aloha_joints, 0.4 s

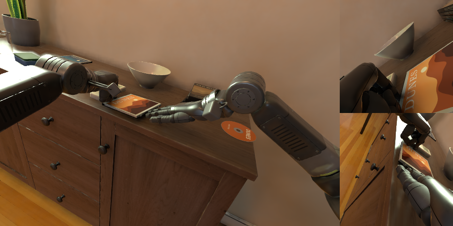R joints 119 59 -66 101 86 -74 13, 639 -251 -6, 7 4 -100, 87 49 7, 31, tips 55 104 74, 27 144 97, 5 155 100, -18 145 97, -39 121 88. L joints 125 -5 -86 31 89 -32 2, 857 -114 8, 39 -28 -88, -71 52 -48, 0, tips 21 -44 81, 16 -53 126, 6 -43 74, -10 -40 66, -22 -39 60. Torso joints 20. Camera 331 -43 264, 77 -44 -47, -39 -90 21
[2.190, -0.091, -1.497, 0.550, 1.554, -0.562, 0.031, 0.00, 0.021, -0.044, 0.081, 0.016, -0.053, 0.126, 0.006, -0.043, 0.074, -0.010, -0.040, 0.066, -0.022, -0.039, 0.060, 2.078, 1.025, -1.151, 1.760, 1.496, -1.290, 0.227, 0.32, 0.055, 0.104, 0.074, 0.027, 0.144, 0.097, 0.005, 0.155, 0.100, -0.018, 0.145, 0.097, -0.039, 0.121, 0.088, 0.020]

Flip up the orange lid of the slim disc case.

[2.196, -0.104, -1.485, 0.534, 1.566, -0.604, 0.003, 0.00, 0.021, -0.044, 0.081, 0.023, -0.020, 0.109, 0.006, -0.043, 0.074, -0.010, -0.040, 0.067, -0.023, -0.038, 0.060, 2.076, 1.024, -1.152, 1.762, 1.503, -1.299, 0.216, 0.39, 0.055, 0.104, 0.074, 0.027, 0.144, 0.097, 0.005, 0.170, 0.073, -0.018, 0.145, 0.097, -0.040, 0.123, 0.085, 0.019]
